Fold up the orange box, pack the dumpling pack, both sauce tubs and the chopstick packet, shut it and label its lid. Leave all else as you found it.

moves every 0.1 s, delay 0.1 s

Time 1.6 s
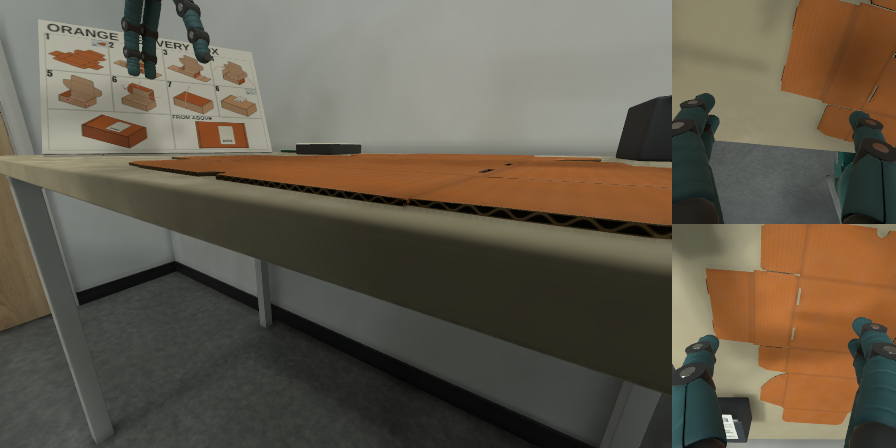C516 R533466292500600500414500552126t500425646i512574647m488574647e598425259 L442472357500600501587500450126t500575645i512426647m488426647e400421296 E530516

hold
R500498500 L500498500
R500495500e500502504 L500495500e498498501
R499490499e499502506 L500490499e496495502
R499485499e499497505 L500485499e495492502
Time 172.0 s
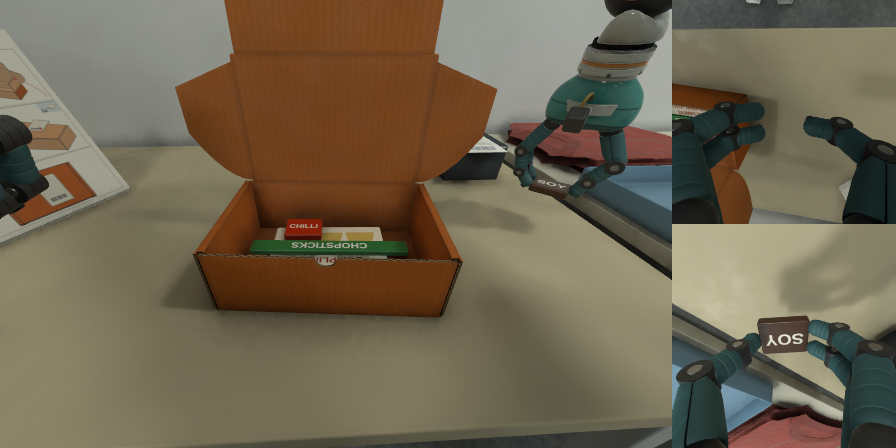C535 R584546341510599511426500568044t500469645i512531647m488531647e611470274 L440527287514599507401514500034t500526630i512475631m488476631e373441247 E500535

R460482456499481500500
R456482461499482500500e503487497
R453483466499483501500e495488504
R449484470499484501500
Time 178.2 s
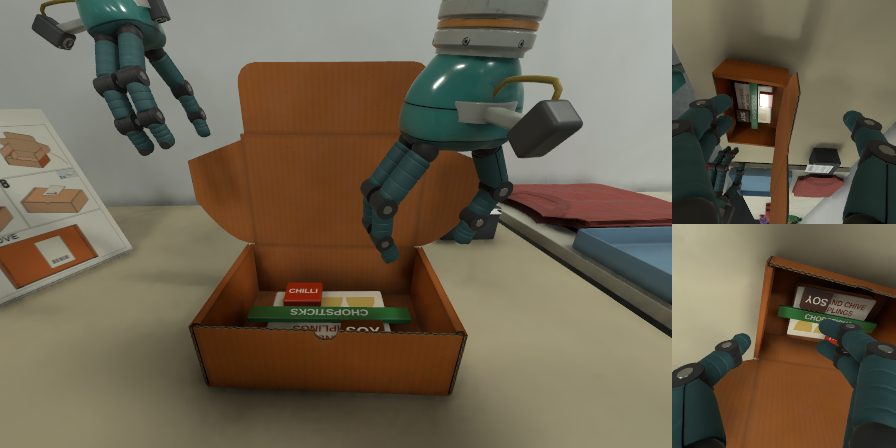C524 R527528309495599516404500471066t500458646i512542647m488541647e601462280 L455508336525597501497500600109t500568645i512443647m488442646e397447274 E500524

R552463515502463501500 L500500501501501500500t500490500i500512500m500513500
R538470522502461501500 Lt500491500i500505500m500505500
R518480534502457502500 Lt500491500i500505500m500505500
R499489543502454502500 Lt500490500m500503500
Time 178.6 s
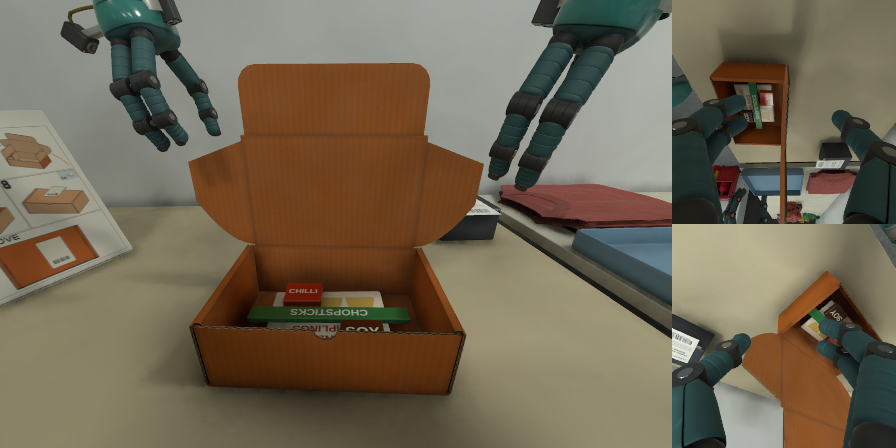C524 R549512315484598513434500425066t500458646i512542647m488541647e618456265 L456508338526597500504499600083t500556646i512456647m488456646e399448276 E500524

R489496542503458502500e473509527 Lt500490500
R486498534503466502500e472506525 Lt500498500i500503500m500503500
R491499521502478501500 Li500501500m500501500
R496500508 Lt500497500
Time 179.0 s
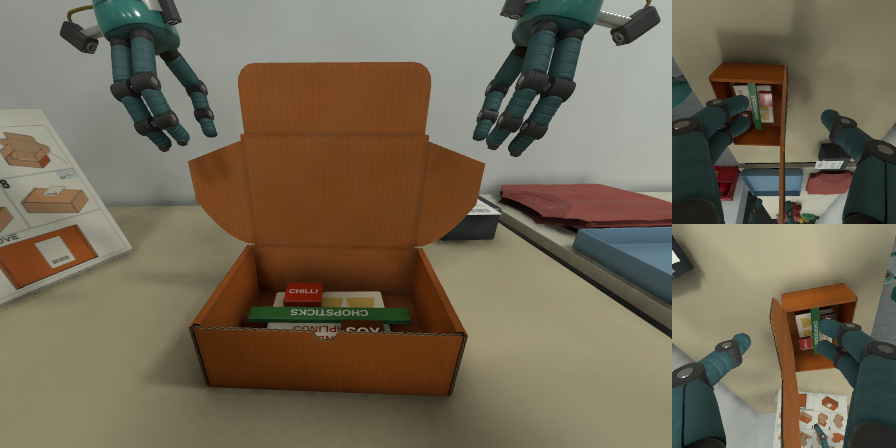C524 R546509332474597504488500401066t500458646i512542647m488541647e609459274 L455508338526597500504499600070t500546646i512459647m488458646e399448276 E500524

hold
hold
R499506501500500500500t500502500i500498500m500498500 L500506501t500495500i500506500m500506500
R498513502499500500500t500505500i500495500m500495500 L502513503499501500500t500497500i500503500m500503500
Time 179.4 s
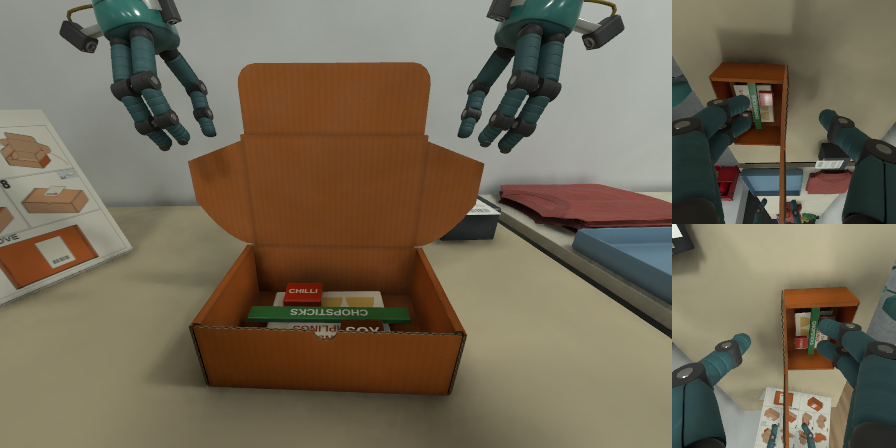C524 R545508334474597502496501400066t500458646i512542647m488541647e607460276 L455508338526597500504499600067t500544646i512459647m488459646e399448276 E500524

R496518502 L504518503t500495500i500505500m500505500
R495520502499500500500t500505500i500495500m500495500 L505519502499500500500t500495500i500505500m500505500
R495519501t500505500i500495500m500495500 L504518501t500495500i500505500
R495516500t500505500i500495500m500495500 L504516500t500495500i500505500m500505500
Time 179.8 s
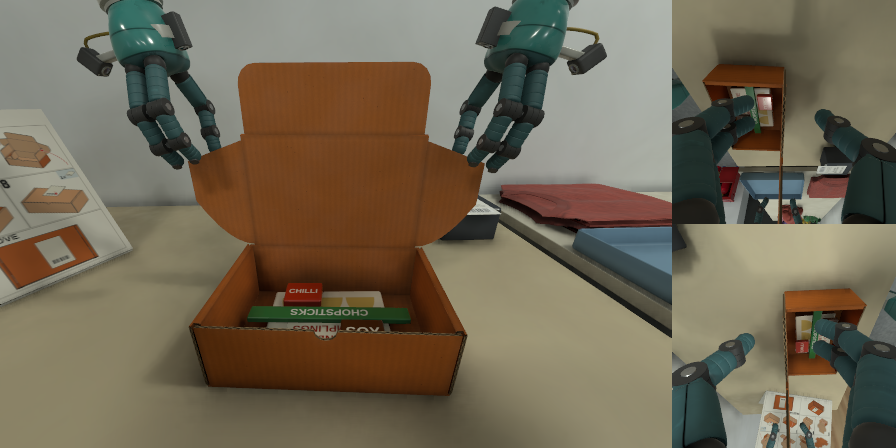C524 R544515335474597501496500400057t500462646i512537647m488537647e605463277 L457515339526597499504500600058t500539646i512464647m488464646e400452278 E500524

R497512500t500505500i500494500m500495500 L503512500t500495500i500505500m500505500
R498508500t500505500i500494500m500495500 L502508500t500495500i500505500m500505500
R499504500t500505500i500494500m500495500 L501504500t500495500i500505500m500505500
Rt500505500i500494500m500495500 Lt500494500i500505500m500505500
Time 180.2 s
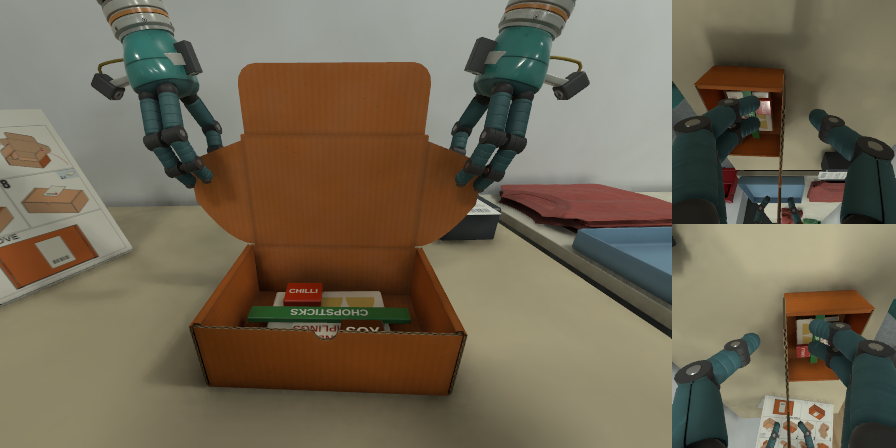C524 R542521335474597501496500400046t500468646i512531647m488531647e605466278 L458520339526597499504500600047t500533646i512470647m488469647e401455279 E500524

Rt500505500i500494500m500495500 Lt500494500i500505500m500505500
Rt500505500i500494500m500495500 Lt500494500i500505500m500505500
Rt500505500i500494500m500495500 Lt500494500i500505500m500505500
Rt500505500i500494500m500495500 Lt500494500i500505500m500505500
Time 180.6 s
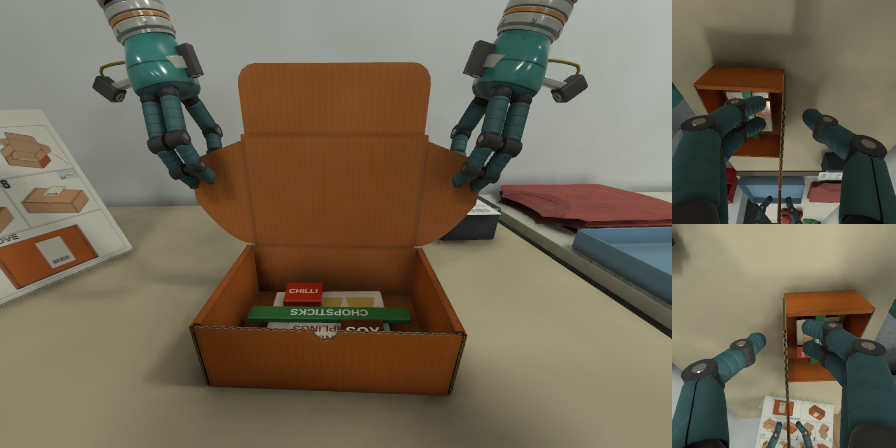C524 R542521335474597501496500400034t500474646i512524647m488526647e605466278 L458521339526597499504500600034t500526646i512475647m488475647e401455279 E500524

Rt500505500i500494500m500495500 Lt500494500i500505500m500505500
Rt500505500i500494500m500495500 Lt500494500i500505500m500505500
Rt500505500i500494500m500495500 Lt500494500i500505500m500505500
Rt500505500i500494500m500495500 Lt500494500i500505500m500505500
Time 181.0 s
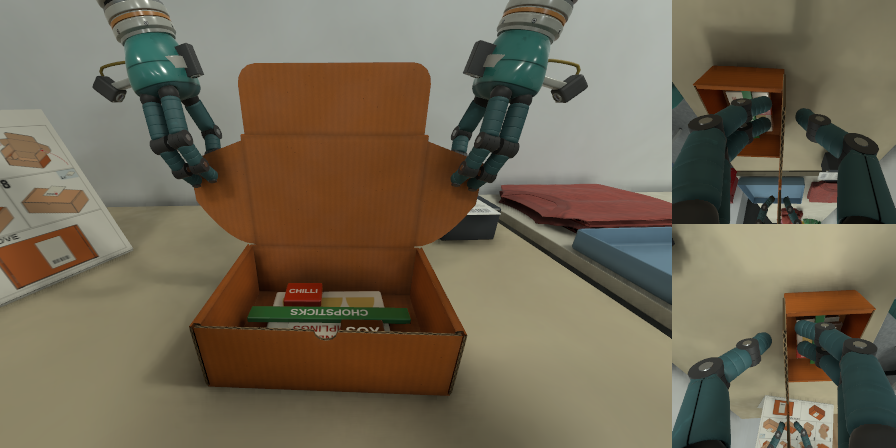C524 R542521335474597501496500400022t500480646i512518647m488520647e605466278 L458521339526597499504500600022t500519646i512481647m488480647e401455279 E500524

Rt500505500i500494499m500495500 Lt500494500i500505500m500505500
Rt500505500i500494499m500495500 Lt500494500i500506500m500505500
Rt500505500i500494500m500495500 Lt500494500i500506500m500505500
Rt500505500i500495500m500495500 Lt500494500i500506500m500505500
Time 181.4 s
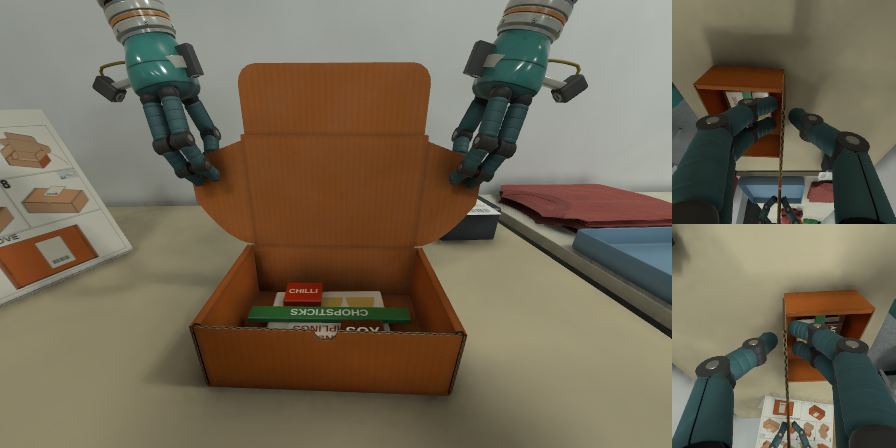C524 R542521335474597501496500400010t500486646i512511647m488515647e605466278 L458521339526597499504500600009t500512646i512486647m488486647e401455279 E500524

Rt500505500i500495500m500495500 Lt500494500i500506500m500505500
Rt500505500i500499500m500495500 Lt500498500i500506500m500505500
Rt500501500m500494500 Lt500500499i500501499m500505500
Rt500504498i500495498m500497499 Lt500492496i500506497m500504498
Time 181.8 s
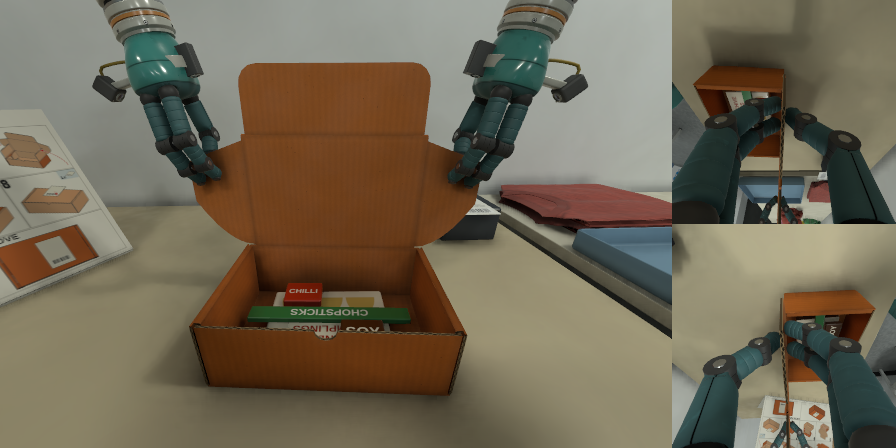C524 R542521335474597501496500400001t500490646i512508647m488509647e605466278 L458521339526597499504500600000t500508647i512491648m488491647e401455279 E500524

Rt500513493i500487494m500491495 Lt500482491i500512494m500510495
Rt500522488i500481491m500485492 Lt500475486i500518491m500515492
R500500499500501500500t500524486i500480490m500483491 L500500499500499500500t500475485i500519490m500517491
R500499497500507500500 L500500496500493500500t500476486i500520490e496494496
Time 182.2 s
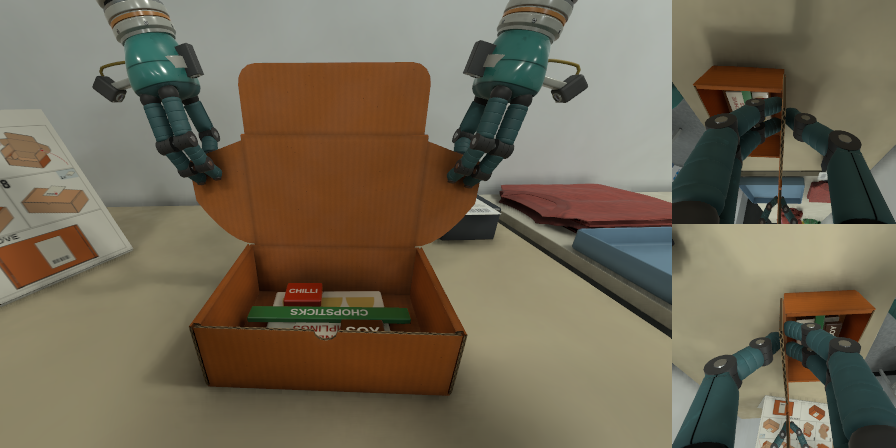C524 R542521335474597501496500400000t500492645i512506647m488507646e605466278 L458521339526597499504500600000t500507645i512492647m488492646e401455279 E500524

R499499494500515500500 L500499493500486500500e493491493
R498499490500522500500t500522487 L501499490500478500500e490490491
R497500488500527500500 L503500487500473500500i500519491e489489490
R494500487500530500500 L505501486499470500500e492488491
